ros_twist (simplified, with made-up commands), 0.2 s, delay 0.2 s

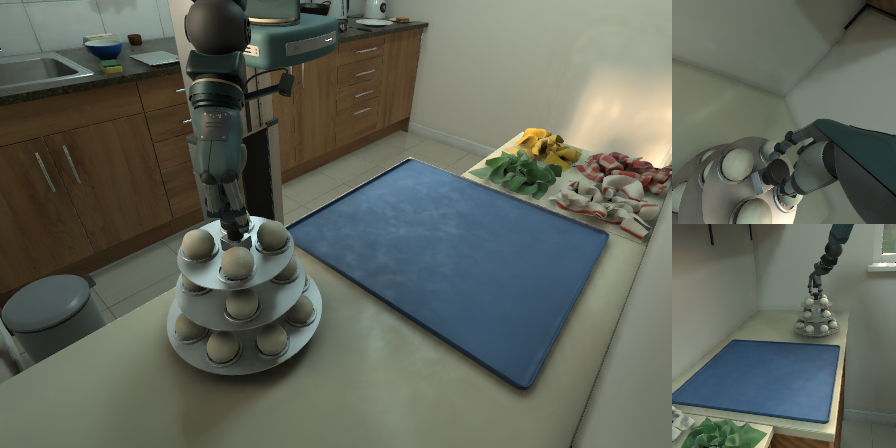R 377 -483 202, 0 0 -100, 53 -85 0, 4, tips -1 33 124, 31 62 125, 7 44 70. Base. Camera 701 -770 494, -40 70 -59, 85 52 3

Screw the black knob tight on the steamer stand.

twist: {linear: {x: 0.000, y: 0.000, z: 0.000}, angular: {x: 0.00, y: 0.00, z: 0.00}}
gripper: {position: 0.000}
thumb: {thumb_x: 0.023, thumb_y: -0.003, thumb_z: -0.004}
index: {index_x: -0.018, index_y: 0.010, index_z: 0.001}
middle: {middle_x: 0.000, middle_y: 0.000, middle_z: 0.000}
cmd_vel: {linear: {x: 0.000, y: 0.000}, angular: {z: 0.00}}
